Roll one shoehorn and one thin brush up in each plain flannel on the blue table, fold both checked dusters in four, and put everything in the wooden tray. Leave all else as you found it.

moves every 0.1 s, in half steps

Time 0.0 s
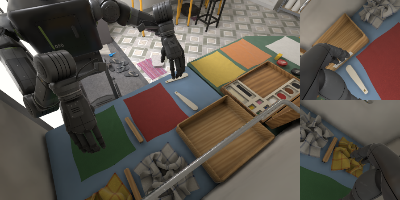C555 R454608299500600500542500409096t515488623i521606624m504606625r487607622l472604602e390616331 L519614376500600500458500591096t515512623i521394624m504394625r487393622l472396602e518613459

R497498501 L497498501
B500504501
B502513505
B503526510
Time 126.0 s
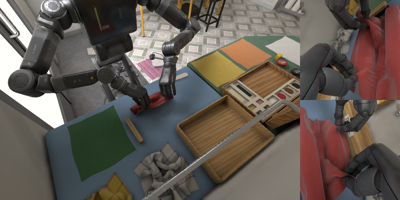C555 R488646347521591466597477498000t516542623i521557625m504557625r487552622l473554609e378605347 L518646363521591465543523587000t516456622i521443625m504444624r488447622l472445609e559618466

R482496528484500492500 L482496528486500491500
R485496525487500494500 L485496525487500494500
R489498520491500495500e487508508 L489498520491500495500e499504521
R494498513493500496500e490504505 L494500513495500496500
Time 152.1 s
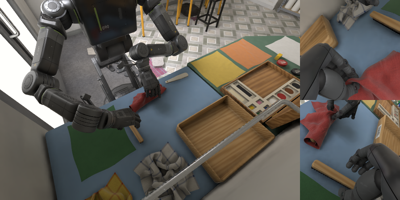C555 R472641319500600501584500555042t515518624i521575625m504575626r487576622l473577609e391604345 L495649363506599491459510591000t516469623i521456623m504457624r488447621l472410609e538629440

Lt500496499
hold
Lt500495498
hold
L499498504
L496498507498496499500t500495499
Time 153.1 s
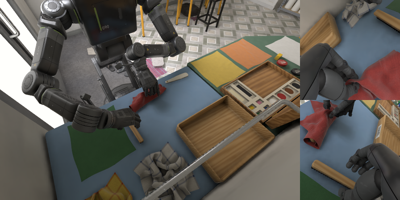C555 R472641319500600500584500555042t515518624i521575625m504575626r487576622l473577609e391604345 L493650366509599488451514586000t515469623i521456623m504457624r488447621l472410609e535632440

L487506519491486495500
L487506519492488493500
L487506519489488494500
L487508519489490494500
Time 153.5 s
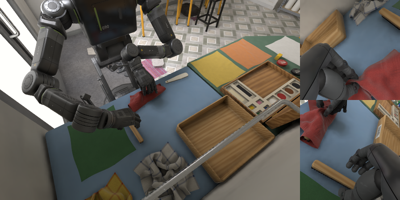C555 R472641319500600501584500555042t515518624i521575625m504575626r487576622l473577609e391604345 L490652369514597483444522580000t515469623i521456623m504457624r488447621l472410609e531635441

L487510521489490494500
L487510519489492494500
L488508515489494494500
L491506514491496495500e497502501
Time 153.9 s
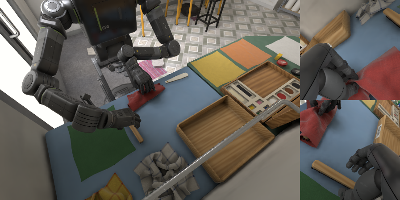C555 R472641319500600500584500555042t515518624i521575625m504575626r487576622l473577609e391604345 L488654372520595476441531574000t515469623i521456623m504457624r488447621l472410609e528637442

L494504511493498496500
L498504506
hold
hold
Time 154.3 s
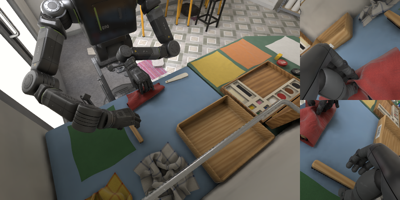C555 R472641319500600500584500555042t515518624i521575625m504575626r487576622l473577609e391604345 L487654373522594473441535573000t515469623i521456624m504456624r488447621l472410609e528637442

hold
L501500503503500503500
L502498501507500504500t501499500i500497501m500494502r500495501
L503496499508500507500t500508501i501481504m499481503r499486501l500502500
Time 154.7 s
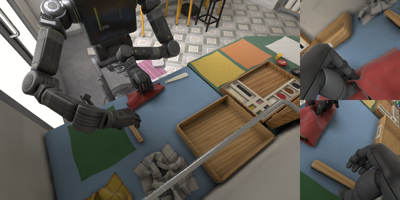C555 R472641319500600501584500555042t515518624i521575625m504575626r487576622l473577609e391604345 L487654373520595475440532573000t515469623i521455624m504456624r488447621l472410609e528637442

L503494499508500507500t500516501i500469503m500471502r499475501l501509501
L500492500508500507500t500517501i500468501m500471500r499481500l500505500
L500492500508500507500i500478498r501489499l500501500
L500492500508500507500i500489498m500489499r501493499l500500499
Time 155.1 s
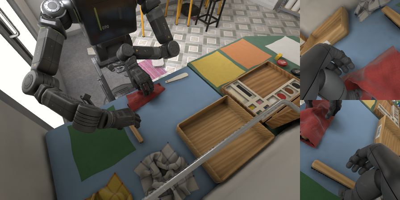C555 R472641319500600500584500555042t515518624i521575625m504575626r487576622l473577609e391604345 L487653372516597481439525575042t515484624i521427627m504426626r487425622l472416610e527637441

L500494500508500507500
L500496500508500507500m500498500
L500498500508500507500
L498498499509500505500
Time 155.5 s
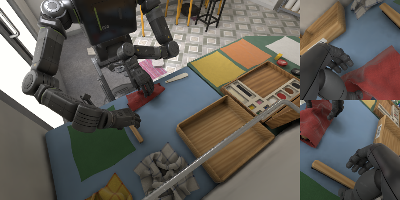C555 R472641319500600500584500555042t515518624i521575625m504575626r487576622l473577609e391604345 L487653372510599487437516576052t515487624i521420626m504419625r488420621l472417609e527637440

L498498499509500505500
L500498500508500507500
L500498500508500507500
L498498499508500507500
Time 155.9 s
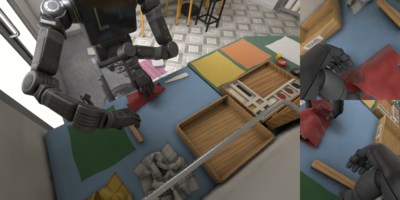C555 R472641319500600500584500555042t515518624i521575625m504575626r487576622l473577609e391604345 L486653372505600494437508577052t515487624i521420626m504420625r488419621l472417609e525637439

L499498497508500507500
L499498497508500507500
L498498499506500506500
hold
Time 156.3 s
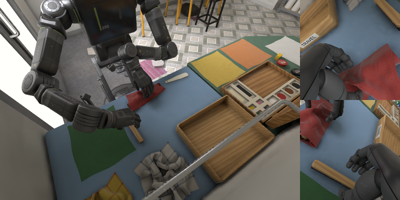C555 R472641319500600500584500555042t515518624i521575625m504575626r487576622l473577609e391604345 L485653371501600499437501577052t515487624i521420626m504420625r488419621l472417609e524637438

hold
L501500503500500500500
hold
hold
hold
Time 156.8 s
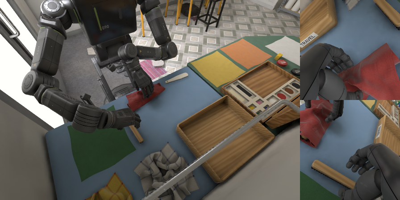C555 R472641319500600500584500555042t515518624i521575625m504575626r487576622l473577609e391604345 L485653371500600500437500577052t515487624i521420626m504420625r488419621l472417609e524637438

L501504503
L501510503
L501512503
L501512503
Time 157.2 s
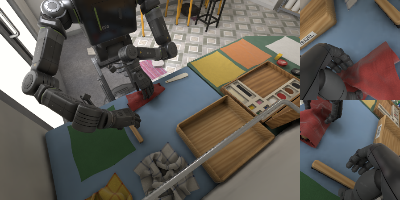C555 R472641319500600500584500555042t515518624i521575625m504575626r487576622l473577609e391604345 L485655371500600500437500577052t515487624i521420626m504420625r488419621l472417609e524638439

L499512502
L499512502
hold
L501502503
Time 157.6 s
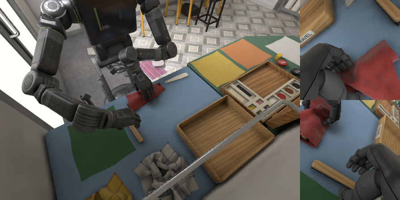C555 R472641319500600500584500555042t515518624i521575625m504575626r487576622l473577609e391604345 L485657371500600500437500577052t515487624i521420626m504420625r488419621l472417609e524638440

hold
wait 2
L504498506e509496499
L509498510
L513498511
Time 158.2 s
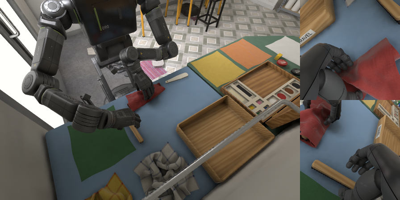C555 R472641319500600501584500555042t515518624i521575625m504575626r487576622l473577609e391604345 L486658372500600500437500577052t515487624i521420626m504420625r488419621l472417609e525638441

L514498509
L514498509
L511498510
hold
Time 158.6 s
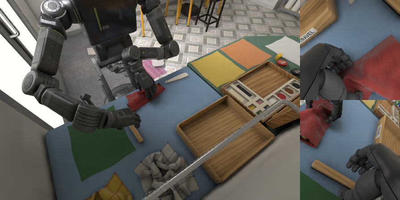C555 R472641319500600500584500555042t515518624i521575625m504575626r487576622l473577609e391604345 L489658374500600500437500577052t515487624i521420626m504420625r488419621l472417609e528638443

hold
L501498503
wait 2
Lt500495500i500505500m500505500r500505500l500507500
hold
Lt500495500i500505500m500505500r500505500l500507500
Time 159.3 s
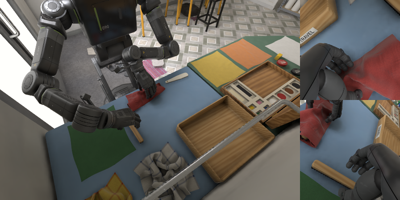C555 R472641319500600500584500555042t515518624i521575625m504575626r487576622l473577609e391604345 L489658374500600500437500577048t515485624i521422626m504422625r488422621l472420609e528638443

Lt500496500i500505500m500505500r500505500l500506500
Lt500496500i500506500m500505500r500505500l500506500
Li500506500m500505500r500505500l500506500
Lt500497500i500506500m500505500r500505500l500505500
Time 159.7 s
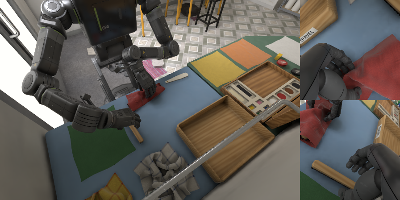C555 R472641319500600501584500555042t515518624i521575625m504575626r487576622l473577609e391604345 L489658374500600500437500577035t515479624i521429626m504429625r488429621l472429609e528638443

Lt500496500i500506500m500505500r500505500l500505500
Li500506500m500505500r500505500l500505500
Lt500496500i500506500m500505500r500505500l501505500
Lt500496500i500507499m500505500r500505500l501505500
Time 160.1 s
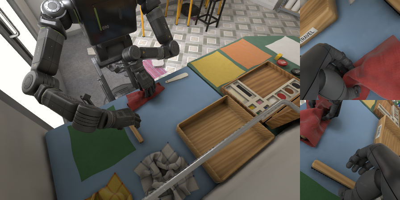C555 R472641319500600500584500555042t515518624i521575625m504575626r487576622l473577609e391604345 L489658374500600500437500577027t515476624i521435626m504434625r488435621l472435609e528638443

Lt500495500i500507499m500505500r500505500l500504500
Lt500494500i500508499m500506500r500505500l500504500
Lt500498500m500506500r500505500l500504500
Li500502499m500507499r500505500l500504500
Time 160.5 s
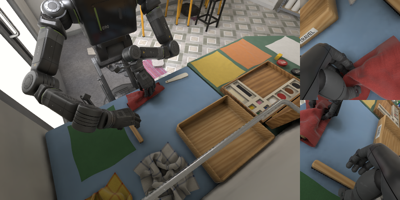C555 R472641319500600500584500555042t515518624i521575625m504575626r487576622l473577609e391604345 L489657374500600500437500577025t515477625i521438627m504438627r488441622l472440609e528638443

Lm500508499r500505500l500504500
Lm500508498r500505500l500504500
Lt500493498i500503499m500503498
Lt500488498i500505499m501504498
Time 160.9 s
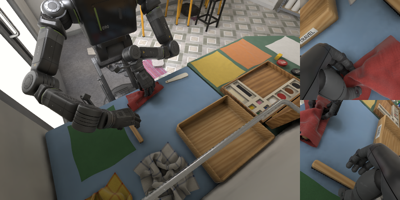C555 R472641319500600500584500555042t515518624i521575625m504575626r487576622l473577609e391604345 L489657374500600500437500577024t516479625i521439625m503441627r488445622l472445609e528638443

Lt500485497i499506498m501504497
hold
Li499506498m500504498
hold
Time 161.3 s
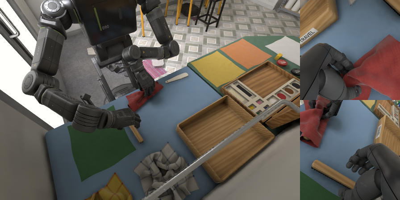C555 R472641319500600500584500555042t515518624i521575625m504575626r487576622l473577609e391604345 L489657374500600500437500577023t516478625i521439625m504441626r487445622l472446609e528638443

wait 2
L501496503
L501490503500502500500
L502484501500504500500
L503480499500504500500
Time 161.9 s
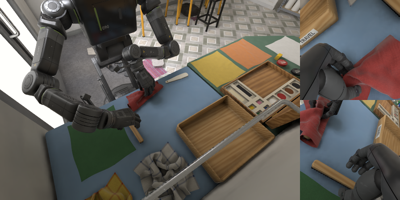C555 R472641319500600501584500555042t515518624i521575625m504575626r487576622l473577609e391604345 L489656374500600500438500578022t516477625i521439626m504441626r487445622l472446609e528638442

L505480498498506499500
L508480496496508499500
L510482495495510496500
L508484494495510496500
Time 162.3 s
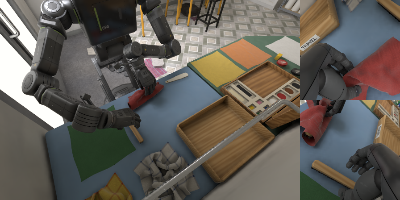C555 R472641319500600500584500555042t515518624i521575625m504575626r487576622l473577609e391604345 L491652372502600498442502582022t516477625i521439626m504442626r487445622l472446609e530636442

L508488496497510497500
L507492498497506497500
L504494499498504499500
Li500506499
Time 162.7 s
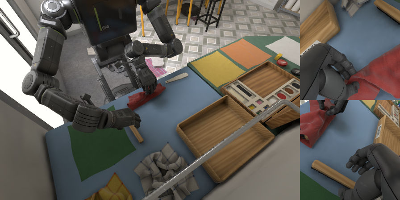C555 R472641319500600500584500555042t515518624i521575625m504575626r487576622l473577609e391604345 L492651371503600496446505584008t516467623i520444624m504444624r488447622l472446609e532635442

Lm500502500r500501500l500501500
L499500502r500501500
Lt499501502i501500501m500503501r500505500l500504500
Li501501501m500503501r500505500l500504500
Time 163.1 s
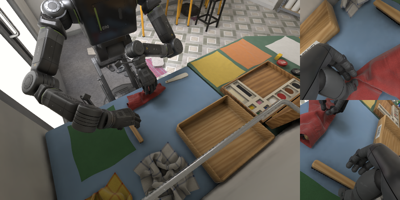C555 R472641319500600500584500555042t515518624i521575625m504575626r487576622l473577609e391604345 L492651371503600496447505584003t516464623i521446624m504446625r488448622l472447609e532635442

Lt499500502i500502501m500504501r500505500l500504500
Lt500496501i500504501m500505500
R498498506t500496500i500504500m500504500r500503500l500504500 L501498504t500495500i500505500m500505500
R498498506501500498500t500491500i500509500m500510500r500509500l500510500 Lt500494500i500506499
